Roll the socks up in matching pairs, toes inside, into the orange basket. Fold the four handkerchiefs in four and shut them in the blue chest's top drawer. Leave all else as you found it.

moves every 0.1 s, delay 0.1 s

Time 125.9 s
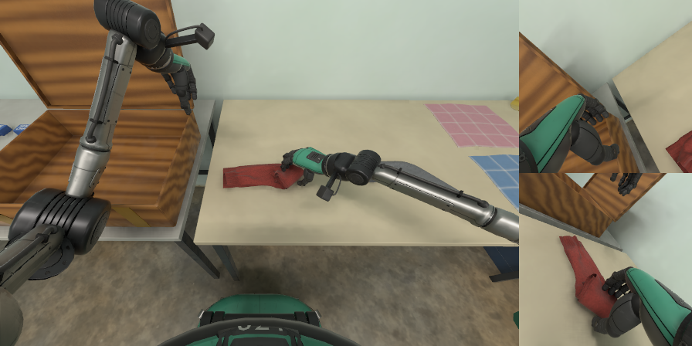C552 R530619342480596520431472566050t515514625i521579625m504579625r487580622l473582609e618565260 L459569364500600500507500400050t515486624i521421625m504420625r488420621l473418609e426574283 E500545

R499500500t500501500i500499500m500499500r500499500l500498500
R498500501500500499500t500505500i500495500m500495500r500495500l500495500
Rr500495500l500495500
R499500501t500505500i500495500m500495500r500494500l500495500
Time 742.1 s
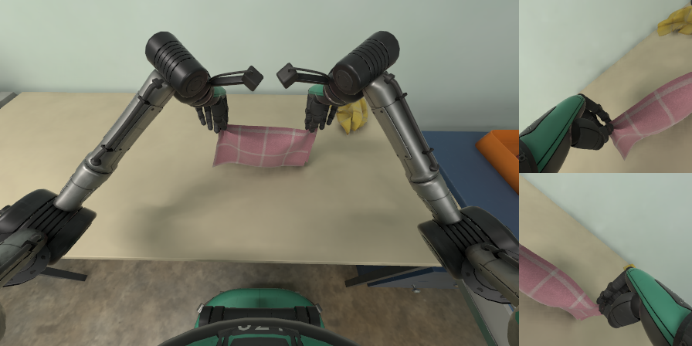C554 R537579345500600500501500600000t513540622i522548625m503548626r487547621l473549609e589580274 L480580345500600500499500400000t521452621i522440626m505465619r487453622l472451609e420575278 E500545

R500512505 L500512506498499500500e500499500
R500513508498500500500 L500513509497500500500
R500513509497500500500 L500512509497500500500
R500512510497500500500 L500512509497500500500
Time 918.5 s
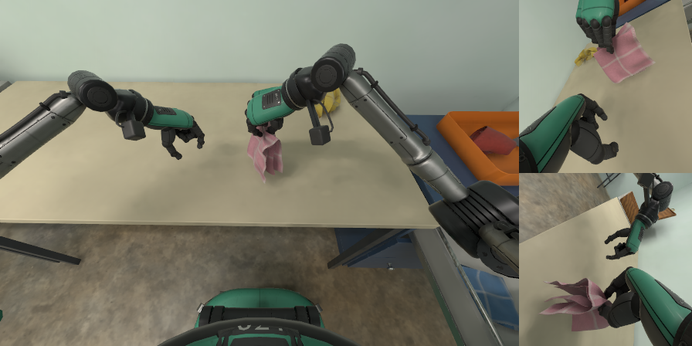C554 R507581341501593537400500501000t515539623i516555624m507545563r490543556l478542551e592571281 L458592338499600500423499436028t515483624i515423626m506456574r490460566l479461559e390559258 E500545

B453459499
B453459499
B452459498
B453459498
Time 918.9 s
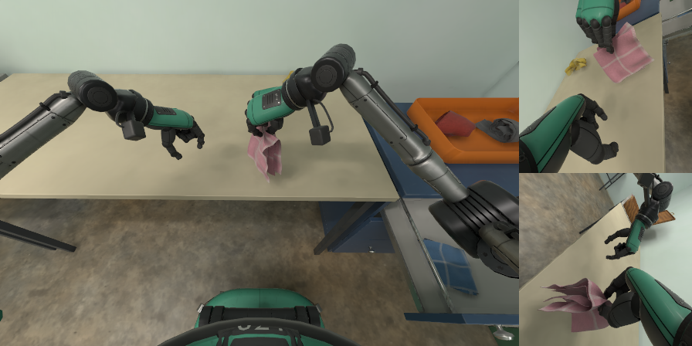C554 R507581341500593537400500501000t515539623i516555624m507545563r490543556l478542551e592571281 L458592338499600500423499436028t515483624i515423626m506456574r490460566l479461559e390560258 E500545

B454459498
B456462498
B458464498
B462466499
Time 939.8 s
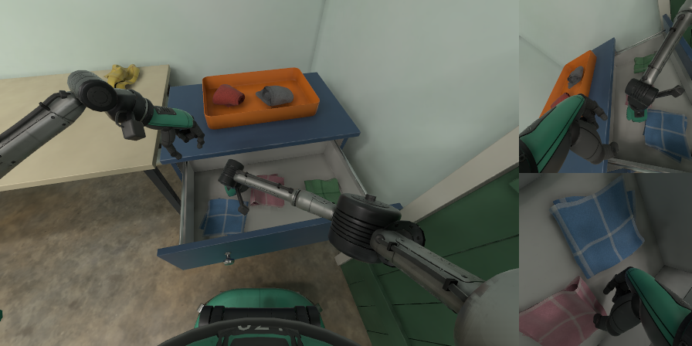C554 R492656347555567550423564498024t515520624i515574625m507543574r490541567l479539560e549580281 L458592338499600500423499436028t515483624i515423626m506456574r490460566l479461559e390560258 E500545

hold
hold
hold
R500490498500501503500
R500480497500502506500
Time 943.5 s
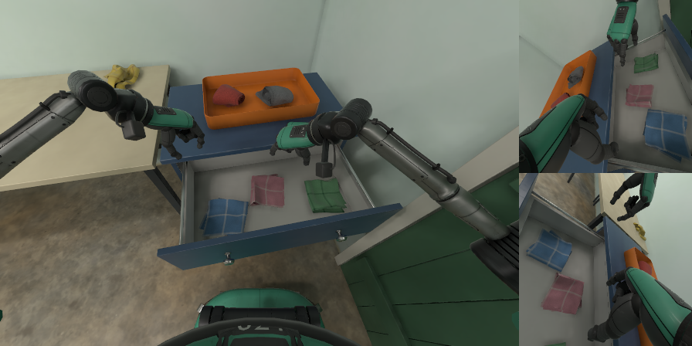C554 R525604340511597524408501538062t514495624i515600625m507543574r490541567l479539560e604575267 L458592338499600500423499436028t515483624i515423626m506456574r490460566l479461559e390559258 E500545

R498512502493515501500i500502499
R498512502493515502500t500499500
R498512502493515502500
R498512502493515501500
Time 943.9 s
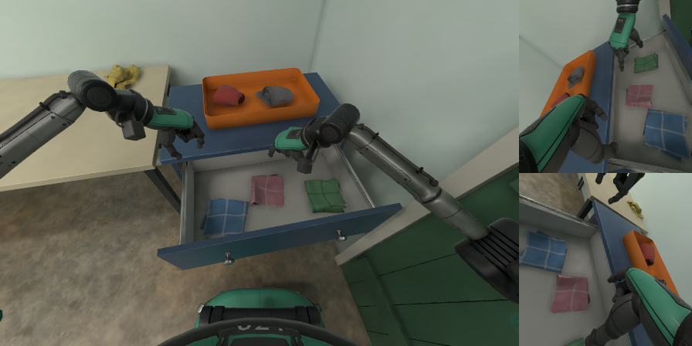C554 R524609340512599510418504558072t515487623i515605624m507543574r490541567l479539560e600578268 L458592338499600500423499436028t515483624i515423626m506456574r490460566l479461559e390559258 E500545

R498512501493515501500
R498512501493515501500
R499512502493515501500
R499512502493515501500e492503503
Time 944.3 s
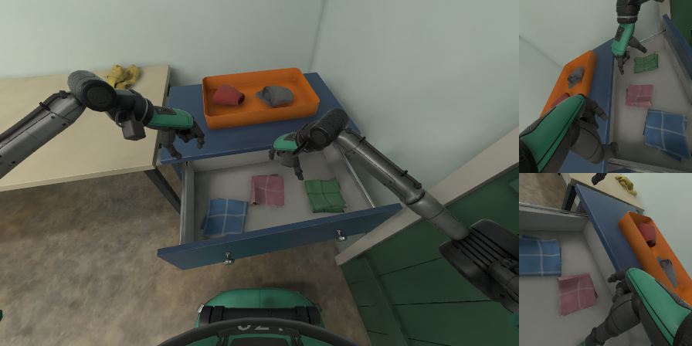C554 R523615341511599497433510574072t515488623i515605623m507543574r490541567l479539560e596581268 L458592338499600500423499436028t515483624i515423626m506456574r490460566l479461559e390559258 E500545

R498514502494514501500
R495520503496513500500
R492528503499512500500
R490532503500512500500
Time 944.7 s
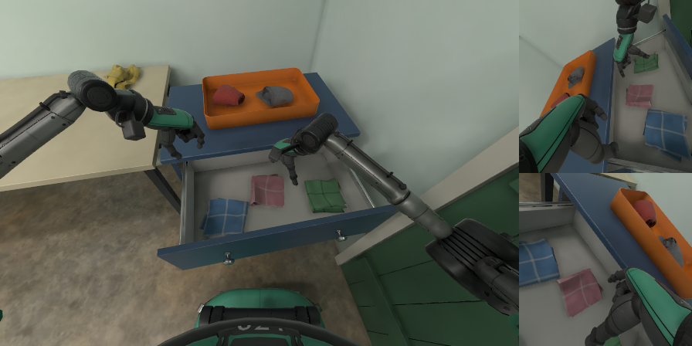C554 R522621341508599486449516585072t515488623i515605623m507543574r490541567l479539560e591583269 L458592338498600500423499436028t515483624i515423626m506456574r490460566l479461559e390559258 E500545

R490533503500512500500
R490532503501512499500
R490532503501512499500
R490532503501511500500
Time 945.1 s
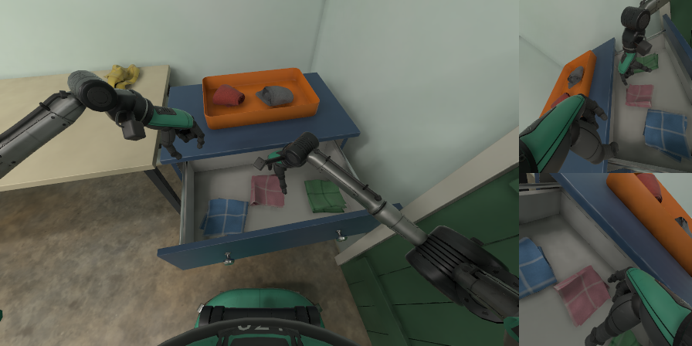C554 R518635343505599484465517592072t515488623i515605623m507543574r490541567l479539560e584588268 L458592338498600500423499436028t515483624i515423626m506456574r490460566l479461559e390559258 E500545

R491531503501510500500
R494524502501507500500
R498518500
R500514500
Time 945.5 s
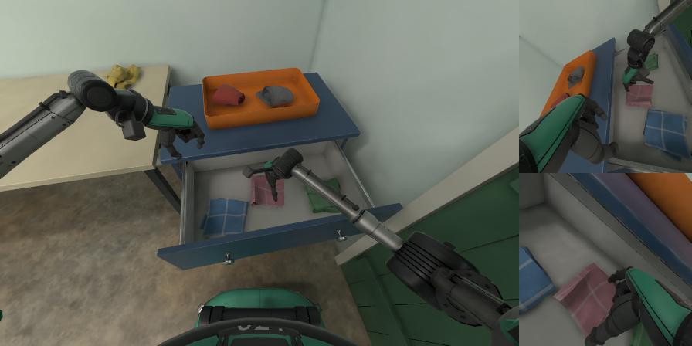C554 R514647344503599484479516596072t515488623i515605623m507543574r490541567l479539560e577591266 L458592338498600500423499436028t515483624i515423626m506456574r490460566l479461559e390559258 E500545

R501513500
R500508500
hold
R500500499
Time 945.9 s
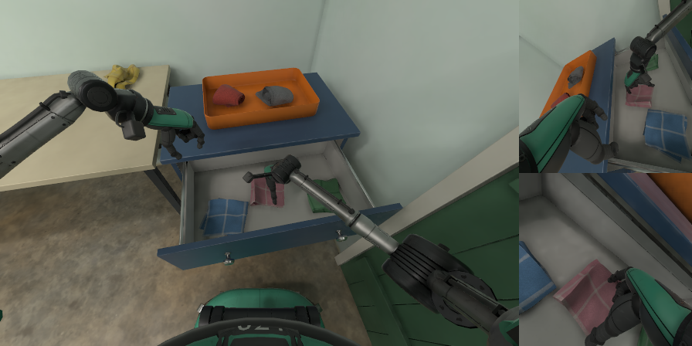C554 R514653344503599484479516596072t515488623i515605623m507543574r490541567l479539560e576592266 L458592338499600500423499436028t515483624i515423626m506456574r490460566l479461559e390559258 E500545

hold
hold
hold
R500503500
R500507501
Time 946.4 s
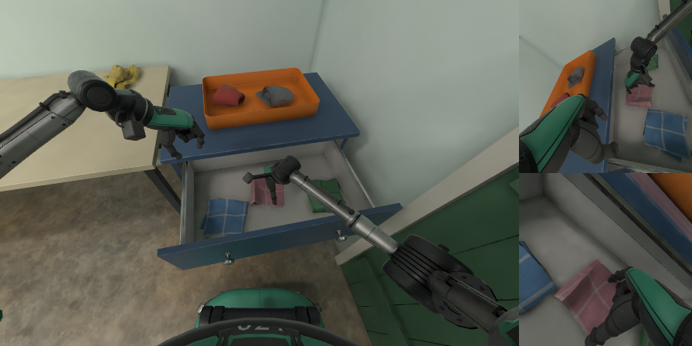C554 R514653344503599485479516597072t515488623i515605623m507543574r490541567l479539560e576592265 L458592338499600500423499436028t515483624i515423626m506456574r490460566l479461559e390559258 E500545

R500509500
R500509500
R500509500
R500508500
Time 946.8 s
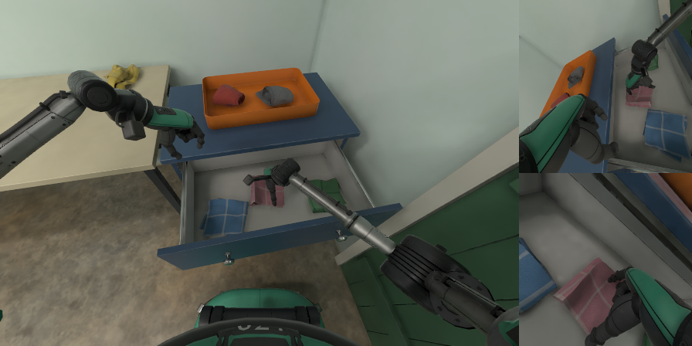C554 R514656344503599484479516597072t515488623i515605623m507543574r490541567l479539560e575592265 L458592338499600500423499436028t515483624i515423626m506456574r490460566l479461559e390559258 E500545

R500504500
hold
R501500500
hold
hold
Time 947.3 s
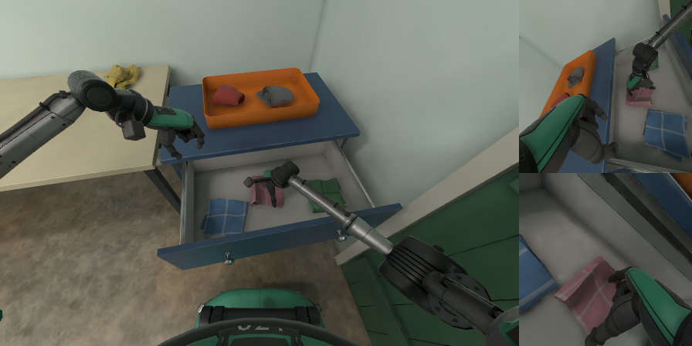C554 R514659344503599485479516597072t515488623i515605623m507543574r490541567l479539560e574593265 L458592338499600500423499436028t515483624i515423626m506456574r490460566l479461559e390559258 E500545

hold
R500500500
R500501500
R500502500
R500503500
R500503500
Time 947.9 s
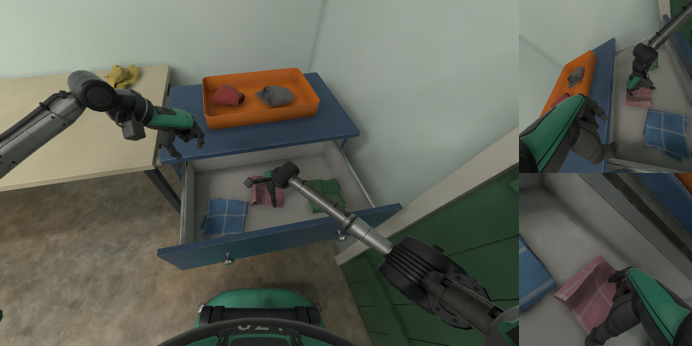C554 R514659345503599485479516597072t515488623i515605623m507543574r490541567l479539560e574593265 L458592338499600500423499436028t515483624i515423626m506456574r490460566l479461559e390559258 E500545

R500503499
R500503499
hold
hold
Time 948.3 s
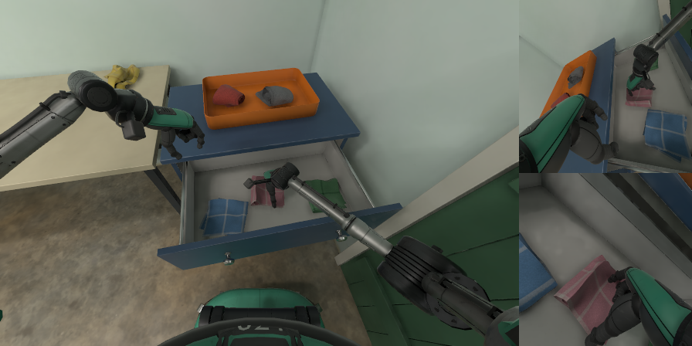C554 R514660345503599485479515597072t515488623i515605623m507543574r490541567l479539560e574593265 L458592338499600500423499436028t515483624i515423626m506456574r490460566l479461559e390560259 E500545

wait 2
Ri501501500
Ri501500500
Ri501499500
Ri501498501
Ri501497501
Ri502495502
Ri502495501
Ri501494502
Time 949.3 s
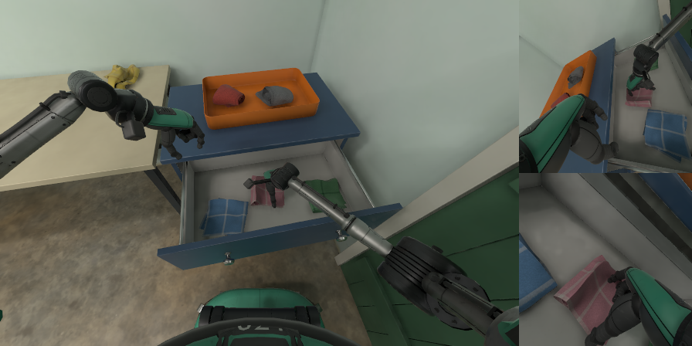C554 R514660345503599486479515597071t515488623i515604624m507543574r490541567l479539560e574593265 L458592338499600500423499436028t515483624i515423626m506456574r490460566l479461559e390560258 E500545

Ri501494502
Ri501493502
Ri501493502
hold
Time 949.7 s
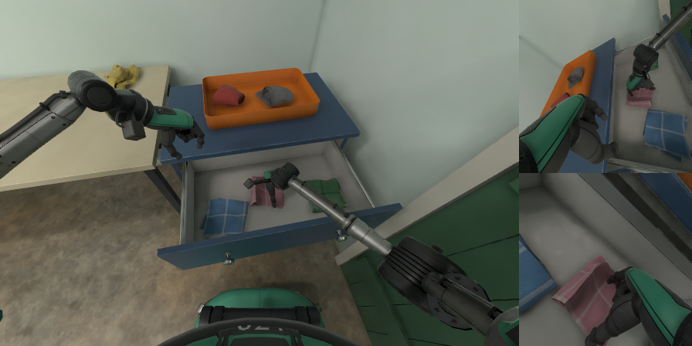C554 R514660345503599486479514597069t515488623i516600625m507543574r490541567l479539560e574593265 L458592338499600500423499436028t515483624i515423626m506456574r490460566l479461559e390559259 E500545

Ri500494501
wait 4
Ri500496501
hold
hold
Ri500496501
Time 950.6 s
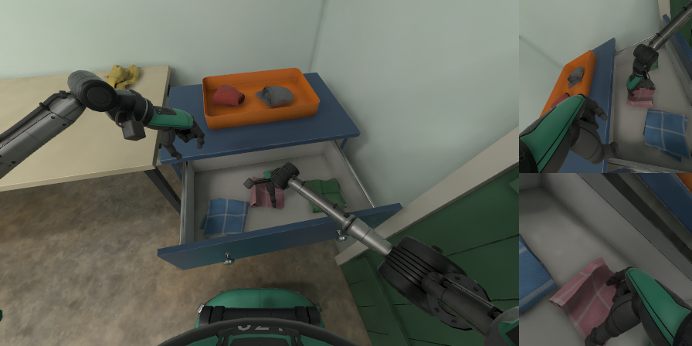C554 R514660345503599486479514597067t515488623i516597626m507543574r490541567l479539560e574593265 L458592338499600500423499436028t515483624i515423626m506456574r490460566l479461559e390559259 E500545

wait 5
Ri500497500
Ri500498500
R501504500
R500504503
R500503505
R500504505
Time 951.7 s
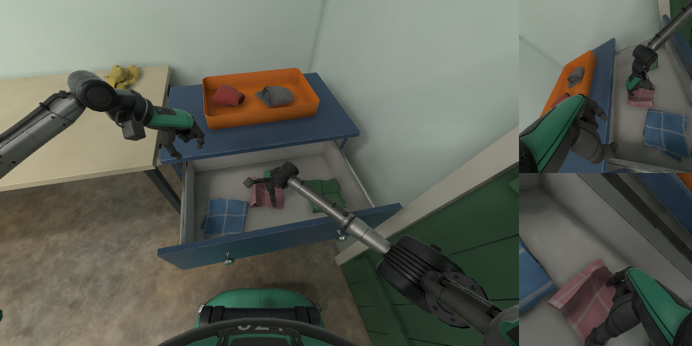C554 R514660346503599486479514597065t515488623i515593626m507543574r490541567l479539560e573593266 L458592338499600500423499436028t515483624i515423626m506456574r490460566l479461559e390560259 E500545

R500504506
R500504506
R500503506
R500503506i501503500
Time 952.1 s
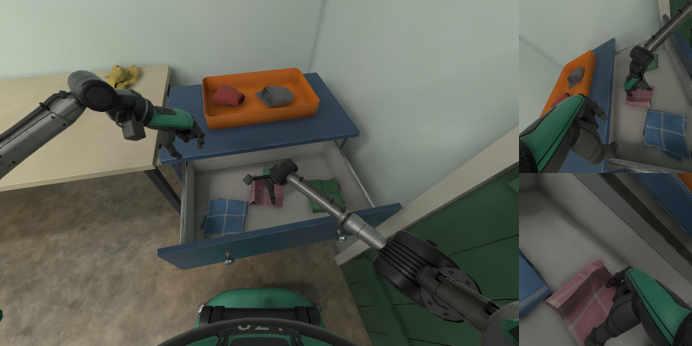C554 R513660349503599486479514597065t515488623i515592626m507543574r490541567l479539560e572592267 L458592338499600500423499436028t515483624i515423626m506456574r490460566l479461559e390560259 E500545

R500503504i501504500
R500503502
Ri500504499
Ri500504499
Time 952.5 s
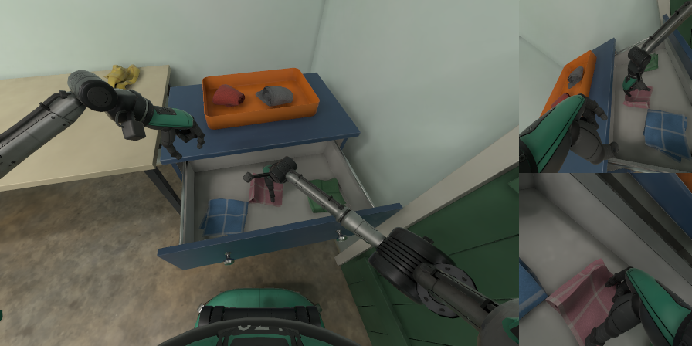C554 R513660350503599486479515597065t515488623i516593627m507543574r490541567l479539560e570591269 L458592338499600500423499436028t515483624i515423626m506456574r490460566l479461559e390560259 E500545

Ri500505499
hold
Ri501504499
hold
Ri501503499
hold
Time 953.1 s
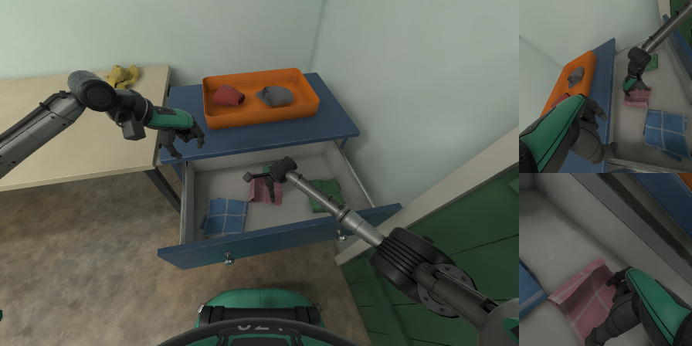C554 R513660350503599486479515597067t515488623i516596626m507543574r490541567l479539560e570591269 L458592338499600500423499436028t515483624i515423626m506456574r490460566l479461559e390559259 E500545

hold
Ri500502500
Ri500501500
Ri500500501
hold
Ri501500500
hold
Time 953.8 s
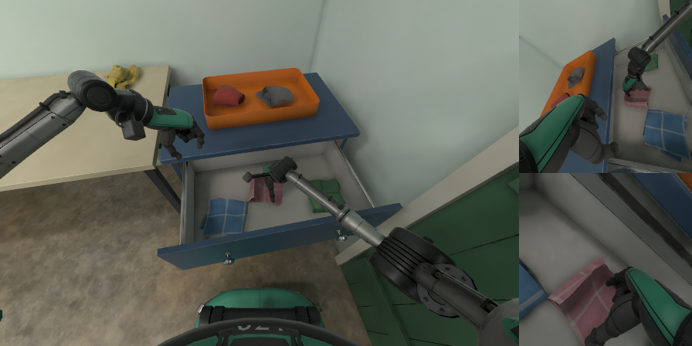C554 R513660350503599486479515597067t515488623i515596626m507543574r490541567l479539560e570591269 L458592338499600500423499436028t515483624i515423626m506456574r490460566l479461559e390559259 E500545

Ri501502499
hold
Ri500502500
Ri500501500
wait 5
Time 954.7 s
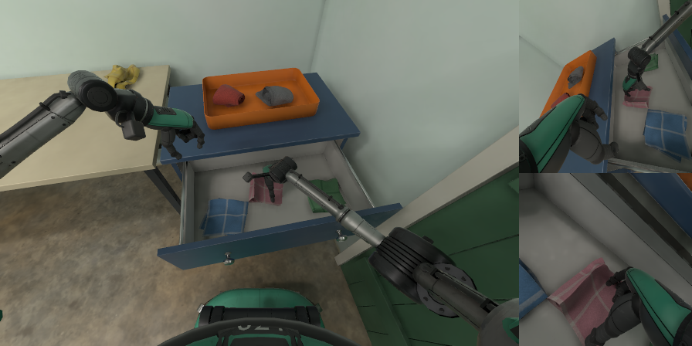C554 R513660350503599486479515597067t515488623i515596626m507543574r490541567l479539560e570591269 L458592338499600500423499436028t515483624i515423626m506456574r490460566l479461559e390559259 E500545

hold
hold
hold
hold
Ri501500500
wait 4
R500503500i500499500
R501503502
R501503505
R501503506i500500501
R502503507
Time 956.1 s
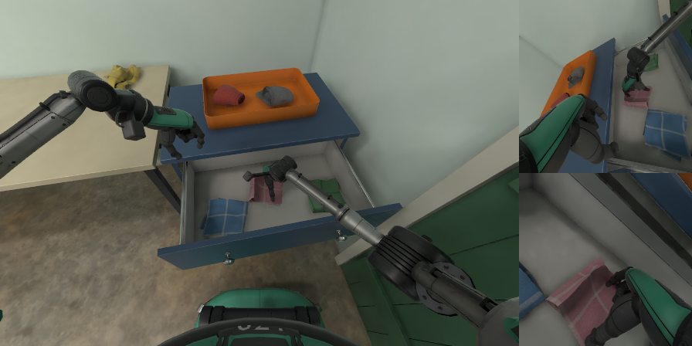C554 R513660352503599486479514597066t515488623i516593626m507543574r490541567l479539560e570591270 L458592338499600500423499436028t515483624i515423626m506456574r490460566l479461559e390559259 E500545

R502503506
R502504507i500503499
R502503507i500504499
R502503506i500506498
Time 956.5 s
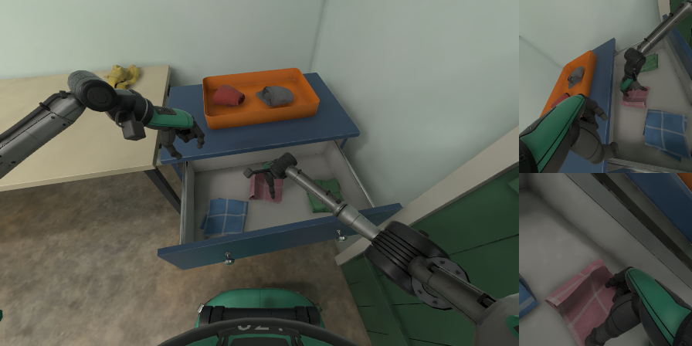C554 R513660355503599486479515597065t515488623i516592627m507543574r490541567l479539560e568590272 L458592338499600500423499436028t515483624i515423626m506456574r490460566l479461559e390560259 E500545

R502503506i500507499
R501503507i500506499
R501502507i500504499
R501503506i500503499
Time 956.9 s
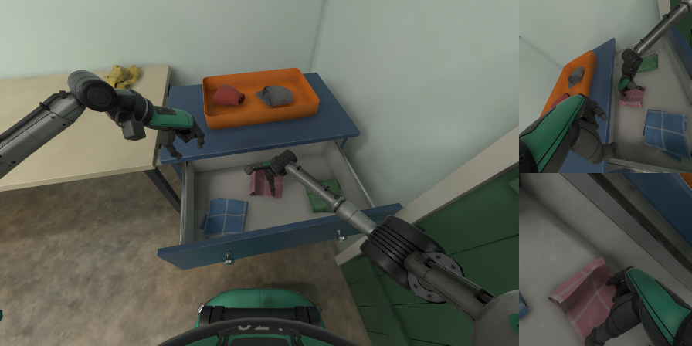C554 R514660357503599486479515597067t515488623i515597626m507543574r490541567l479539560e566588274 L458592338499600500423499436028t515483624i515423626m506456574r490460566l479461559e390560259 E500545

hold
hold
hold
hold
hold
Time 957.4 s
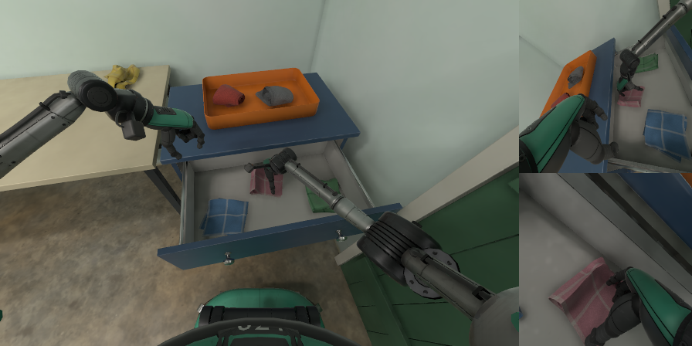C554 R513660359503599486479515597068t515488623i515598626m507543574r490541567l479539560e565588275 L458592338499600500423499436028t515483624i515423626m506456574r490460566l479461559e390559259 E500545

hold
hold
Ri501502500
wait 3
Ri501502499
hold
Ri501503499
R501501499i500502499
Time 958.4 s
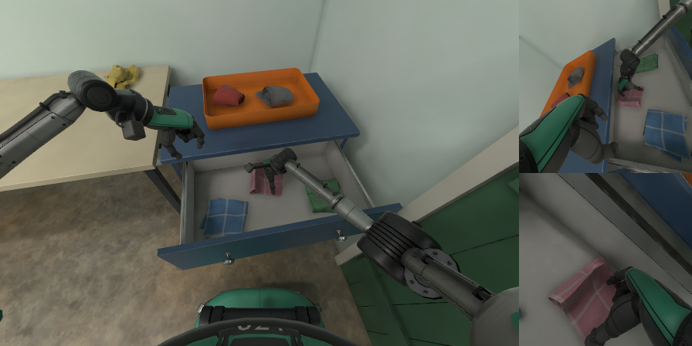C554 R514660359503599486479515597068t515488623i516599625m507543574r490541567l479539560e565588275 L458592338499600500423499436028t515483624i515423626m506456574r490460566l479461559e390559259 E500545

R501497498i500502500
R501493497i500501500
R501489497
R500488497i500503499
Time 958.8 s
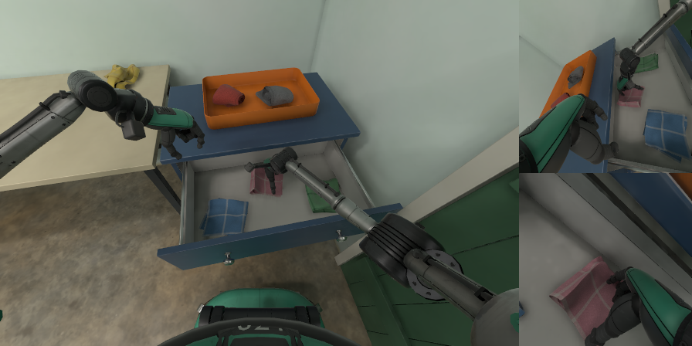C554 R514658358503599485479516597069t515488623i516600625m507543574r490541567l479539560e566588274 L458592338499600500423499436028t515483624i515423626m506456574r490460566l479461559e390559258 E500545

R500489497i500505499
R504491495499500499500
R511493489497501499500
R518495484496501499500
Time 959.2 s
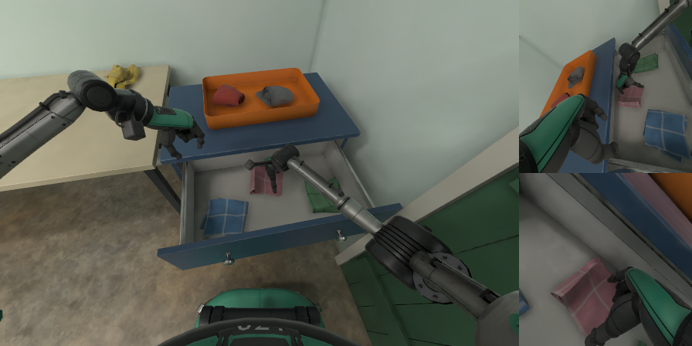C554 R515654356504599484479516596071t515488623i516605624m507543574r490541567l479539560e569588273 L458592338499600500423499436028t515483624i515423626m506456574r490460566l479461559e390559258 E500545

R521495482496500499500
R521495482496500499500
R521495483495500499500
R519497484495500499500
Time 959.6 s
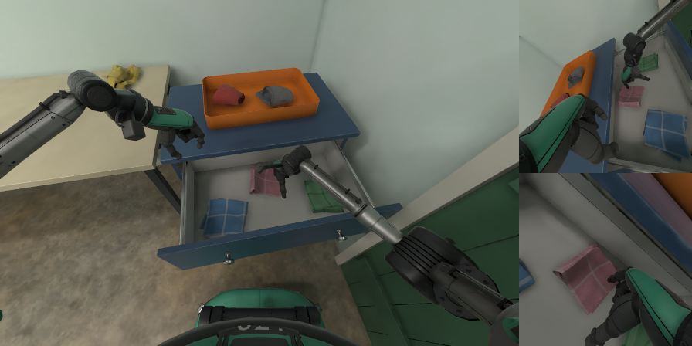C554 R524652348505598479480522596071t515488623i516605624m507543574r490541567l479539560e577590268 L458592338499600500423499436028t515483624i515423626m506456574r490460566l479461559e390559258 E500545

R516501487
R513506489
R511507491
R510506492
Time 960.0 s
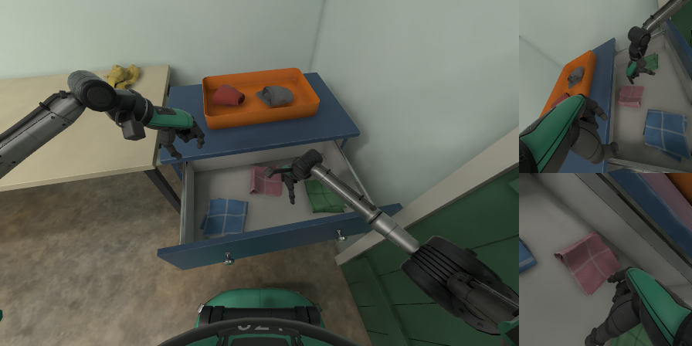C554 R530653343506597475480525595071t515488623i516605624m507543574r490541567l479539560e584590264 L458592338499600500423499436028t515483624i515423626m506456574r490460566l479461559e390559258 E500545

hold
hold
hold
R499502499
R499505498
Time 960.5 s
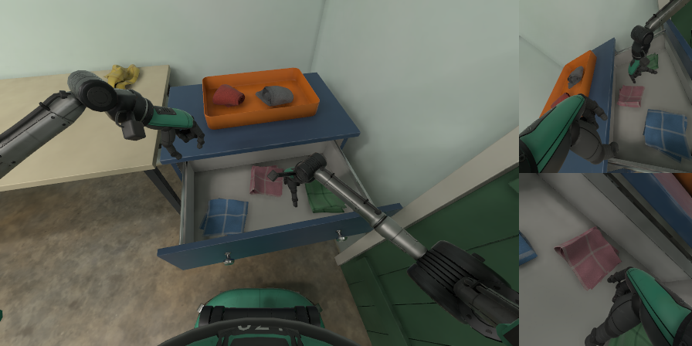C554 R532654341506597475480525595071t515488623i516605624m507543574r490541567l479539560e586591262 L458592338499600500423499436028t515483624i515423626m506456574r490460566l479461559e390559258 E500545

R499506498
R499505498
R498505498
R498505498
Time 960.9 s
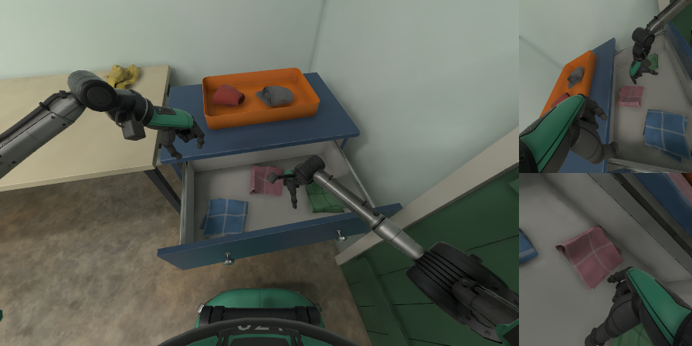C554 R532656341506597475480525595071t515488623i516605624m507543574r490541567l479539560e585591262 L458592338499600500423499436028t515483624i515423626m506456574r490460566l479461559e390559258 E500545

R498505498
R499505498
hold
hold
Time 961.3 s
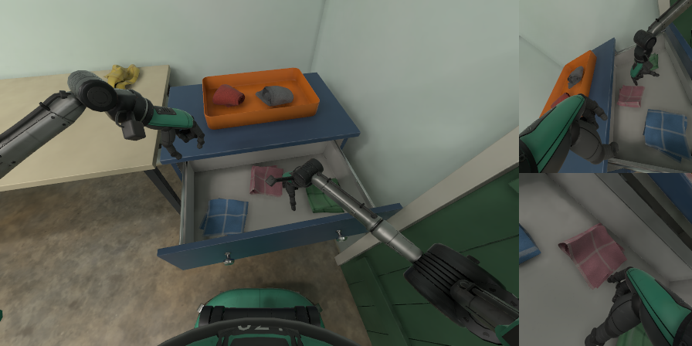C554 R531658340506597475480525595071t515488623i516605624m507543574r490541567l479539560e584592261 L458592338499600500423499436028t515483624i515423626m506456574r490460566l479461559e390559258 E500545

hold
R499500500
hold
R498501500
hold
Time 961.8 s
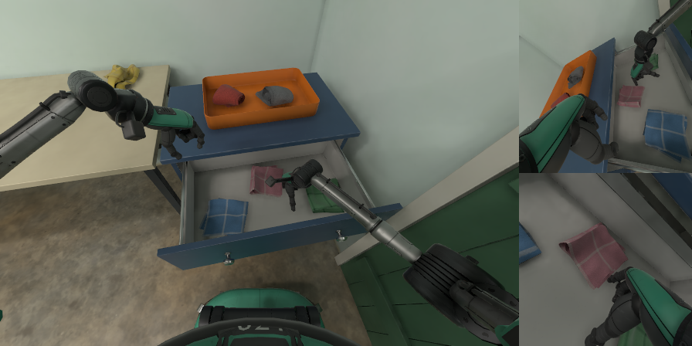C554 R531659340506597475480525595071t515488623i516605624m507543574r490541567l479539560e584592261 L458592338499600500423499436028t515483624i515423626m506456574r490460566l479461559e390559258 E500545

R499500499
Ri500501500
Ri499501500
hold
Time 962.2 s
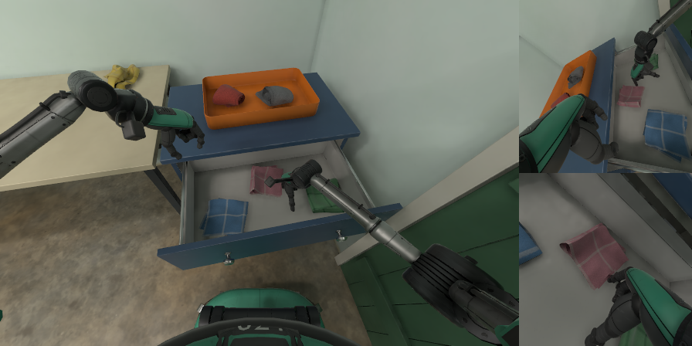C554 R531659340506597475480525595071t515488623i516605624m507543574r490541567l479539560e584592261 L458592338499600500423499436028t515483624i515423626m506456574r490460566l479461559e390559258 E500545

hold
R500501500
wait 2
Ri501500500
R500501500
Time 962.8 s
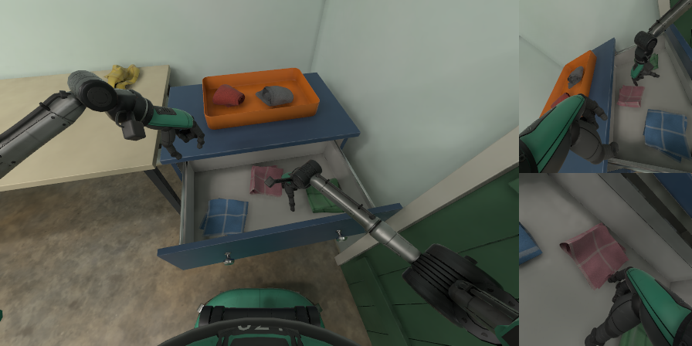C554 R531659340506597476480525595072t515488623i515606623m507543574r490541567l479539560e584592261 L458592338499600500423499436028t515483624i515423626m506456574r490460566l479461559e390559258 E500545

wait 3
R500501499
R500501498
R501501496
R501501495
R501501495i501498500
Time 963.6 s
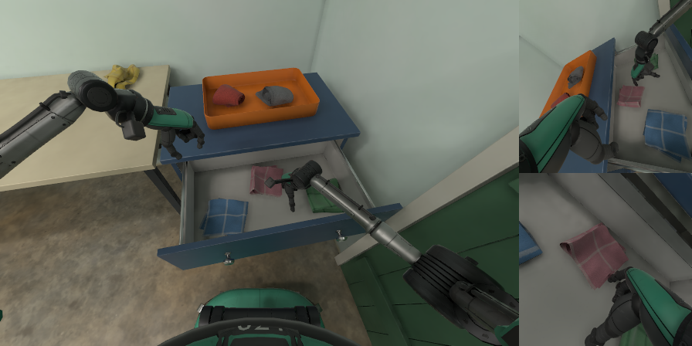C554 R531659339505597476480525595072t515488623i515607623m507543574r490541567l479539560e584592261 L458592338499600500423499436028t515483624i515423626m506456574r490460566l479461559e390559258 E500545

R501501495i501496501
R501501496i501494502
R501501496i500493502
R501501496i500492503
